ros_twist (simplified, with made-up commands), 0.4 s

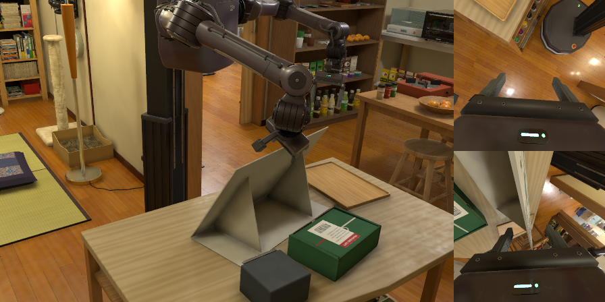R 482 -320 1014, -24 67 -70, -83 23 50, 70. L 405 396 940, -2 -26 -97, -100 6 0, 100. Base. Camera 833 -1411 1494, -40 83 -40, 89 45 3

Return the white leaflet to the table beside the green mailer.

right_twist: {linear: {x: -0.010, y: -0.065, z: 0.128}, angular: {x: 0.25, y: -0.50, z: -0.18}}
right_gripper: {position: 0.070}
left_twist: {linear: {x: -0.002, y: -0.001, z: 0.001}, angular: {x: 0.00, y: 0.00, z: 0.00}}
left_gripper: {position: 0.100}
cmd_vel: {linear: {x: 0.000, y: 0.000}, angular: {z: 0.000}}
